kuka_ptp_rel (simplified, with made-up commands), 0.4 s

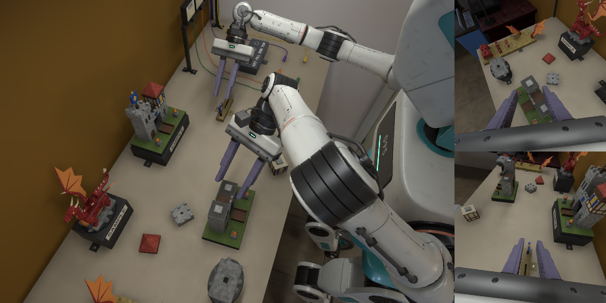R joints 67 38 -43 54 -78 94 -76, 591 -225 951, 3 72 -70, 100 -4 0, 29. L joints 134 3 -123 98 -67 90 142, 447 124 1035, 23 53 -82, 92 -40 0, 58. Torso joints 335. Base. Camera 349 446 1715, 17 -51 -84, -95 -31 0

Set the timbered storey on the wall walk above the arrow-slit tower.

L: PTP_REL {A1 1.13, A2 1.17, A3 3.43, A4 9.51, A5 -6.17, A6 -5.76, A7 -4.72}
L: GRIP(72.7)
